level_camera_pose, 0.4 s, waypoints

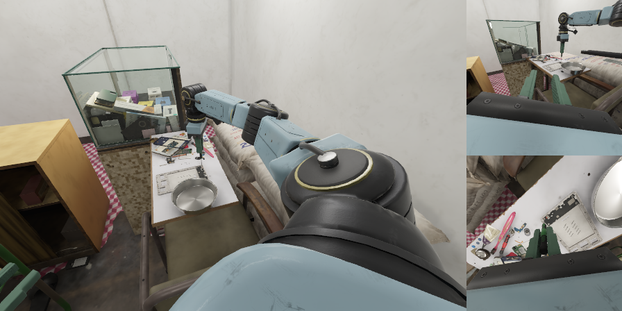R -129 422 659, -1 100 -1, -9 -1 -100, 12. L -363 362 165, 18 0 98, 95 26 -18, 30. Camera 1235, 0 57 82, 100 0 0
R468606415499600499491499400012 L409590291518500598595526482030

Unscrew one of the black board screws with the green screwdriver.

R468606415499600499464499407000 L409590291518500598595526483030
